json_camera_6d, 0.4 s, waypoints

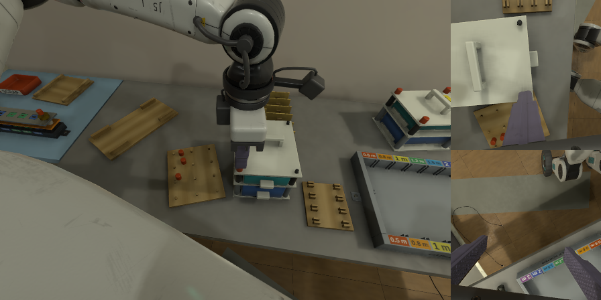R 497 213 186, 0 62 78, -69 -56 45, 128. L 32 24 434, 0 61 79, -1 79 -61, 0. Base. Head 29 52. Camera 496, 0 -62 -78
{"right": {"position": [0.497, 0.213, 0.186], "rotation": [-0.721, 0.543, -0.430, -0.693, -0.563, 0.450], "gripper": 0.128}, "left": {"position": [0.032, 0.024, 0.434], "rotation": [1.000, 0.004, -0.009, -0.009, 0.790, -0.613], "gripper": 0.000}, "base": [0.000, 0.000, 0.000], "head": [0.500, 0.901]}

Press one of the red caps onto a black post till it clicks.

{"right": {"position": [0.498, 0.211, 0.187], "rotation": [-0.721, 0.541, -0.432, -0.693, -0.562, 0.451], "gripper": 0.128}, "left": {"position": [0.026, 0.015, 0.424], "rotation": [1.000, 0.010, -0.002, -0.009, 0.785, -0.620], "gripper": 0.027}, "base": [0.000, 0.000, 0.000], "head": [0.500, 0.901]}
